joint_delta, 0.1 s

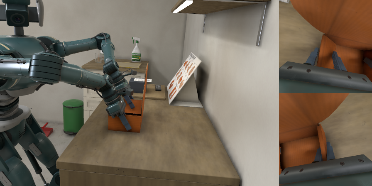R joints 100 31 -114 104 -119 63 -96, 541 -113 25, 52 0 -86, 1 -100 0, 9. L joints 105 28 -114 106 -117 62 -92, 537 82 56, 55 -4 -83, -2 -100 4, 46. Torso joints 367. Base. Camera 640 -1056 449, -6 96 -28, 100 8 5

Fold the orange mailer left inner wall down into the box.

R495500496504485496509495 L494452482471498558529494 B500500500
